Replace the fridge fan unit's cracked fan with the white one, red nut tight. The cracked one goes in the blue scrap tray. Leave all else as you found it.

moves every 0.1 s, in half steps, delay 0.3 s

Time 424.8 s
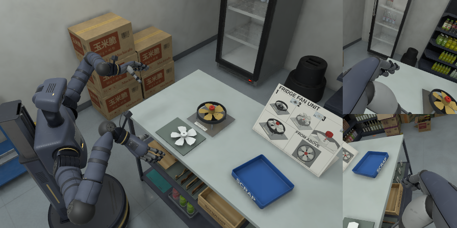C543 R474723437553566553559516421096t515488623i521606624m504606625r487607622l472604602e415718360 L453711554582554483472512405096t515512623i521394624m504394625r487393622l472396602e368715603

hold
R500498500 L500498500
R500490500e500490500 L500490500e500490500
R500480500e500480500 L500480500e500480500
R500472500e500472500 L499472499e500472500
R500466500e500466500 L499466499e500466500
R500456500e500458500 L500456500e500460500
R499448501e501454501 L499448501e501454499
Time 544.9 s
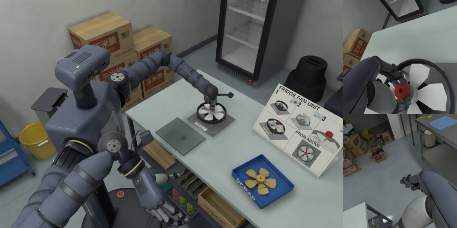C543 R502658339573566519511516402096t515488623i521606624m504606625r487607622l472604602e411653303 L550762540499600500467500406024t516474624i524436625m506435625r490460563l479461557e479686559

L499498501500600500500i499507498r500500497l500500498
L500500503499596499500m500506498l500500498
L500500503499584499500r500499497l500499498
L498498504499570499500
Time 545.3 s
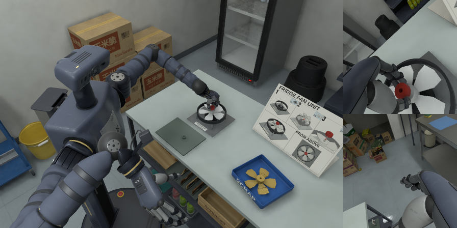C543 R502658339573566519511516402096t515488623i521606624m504606625r487607622l472604602e411653303 L550762539499600500411499454023t516473624i524436625m506435625r490460560l479461554e463684567

L500500503499564499500
L501500504499560499500r500499499l500499499
L501500504500558500500
L501500504500556500500
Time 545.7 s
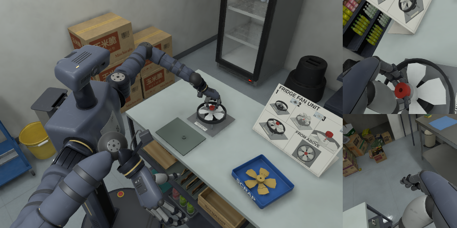C543 R502658339573566519511516402096t515488623i521606624m504606625r487607622l472604602e411653303 L549762539499600500400499509023t516473624i524435626m506434625r490459557l479460552e457684569

L501500504499556501500r499499499l500499499
L501500504499560501500
L503500503499566501500t498486497r499499499
L501500501499570499500
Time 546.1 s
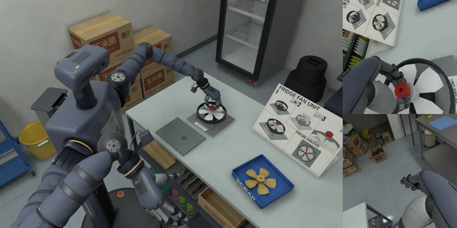C543 R502658339573566519511516402096t515488623i521606624m504606625r487607622l472604602e411653303 L549762539499600501413499549023t517473624i524435626m506434625r490458557l478459551e458684569

Re499500501 L501500501499582499500e561504475
L503500503499596501500
L504500502500602503500
L503500500499602501500
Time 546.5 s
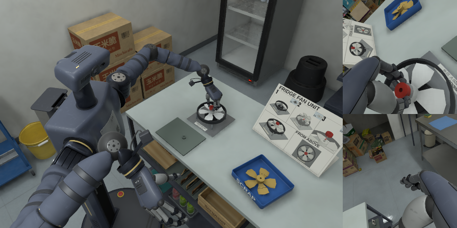C543 R502658339573566519511516402096t515488623i521606624m504606625r487607622l472604602e411653303 L549762540500600501450500587023t515472625i524435626m506434625r489458556l478458551e467685566

L503500500500602500500e591516431
L501500499500596500500
L501498499500560503500
L501500499500522503500
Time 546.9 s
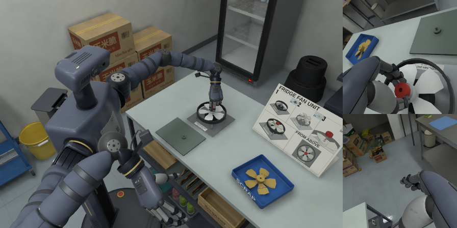C543 R502658339573566519511516402096t515488623i521606624m504606625r487607622l472604602e411653303 L549762540501600500524500597023t516472625i524435626m506434625r489458556l478458551e486689554

hold
hold
hold
hold
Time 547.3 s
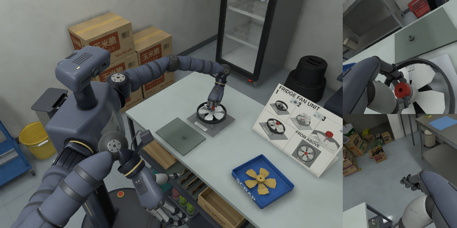C543 R502658339573566519511516402096t515488623i521606624m504606625r487607622l472604602e411653303 L549762540501600500549500587023t515472625i524435626m506434625r489458556l478458551e492690548

hold
L503500497
hold
hold
hold
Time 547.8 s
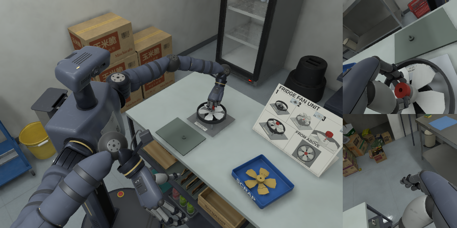C543 R502658339573566519511516402096t515488623i521606624m504606625r487607622l472604602e411653303 L549762540500600500549500587023t515472625i524435626m506434625r489458556l478458551e493690547

L501500499500490500500t500493498i500504499m500504499
L500500497500476500500t499500500i500501500m500501500
L501500499500444500500t500501500i500498500m500498500
L501500499500414500500t500502500i499497500m500497500e431480560
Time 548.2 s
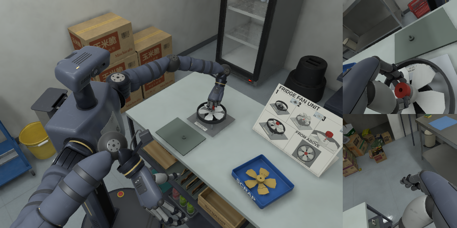C543 R502658339573566519511516402096t515488623i521606624m504606625r487607622l472604602e411653303 L549762540500600500546500589023t515473625i524435626m506434625r489458556l478458551e492690548

L500500500500400500500t501503500i499496500m500496500
L499498501499398499500t501507500i499492500m500493500r500501502l500501501
L499498501499398499500i500493500m500495500r501503503l501502505
L499498501500402497500t500503500i500496500r500502506l500501503
